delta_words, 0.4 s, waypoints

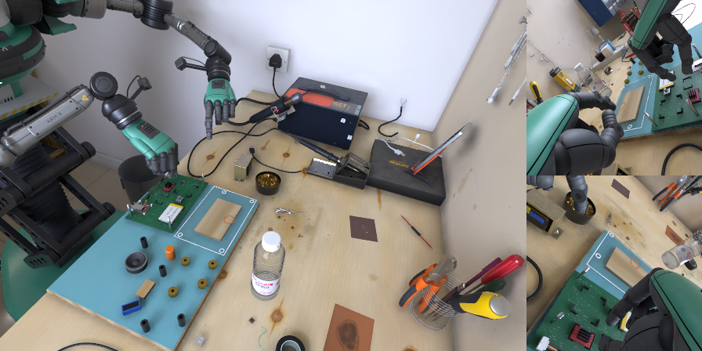R -201 480 568, 0 100 -1, 94 0 -35, 4, tips 14 33 124, 16 60 126, 6 44 74, -10 39 65, -22 39 58. L -96 445 706, 5 93 -35, -12 35 93, 0, tips 32 -78 95, 29 -110 121, 6 -41 64, -10 -37 59, -22 -37 54. Base. Camera 558, 5 64 77, 100 -7 0

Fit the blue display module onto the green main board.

R right 0 open 42t500471502i502531501m498519539r500501501l501500501 Lt500500499i500500500m500500500r500500500l500500501
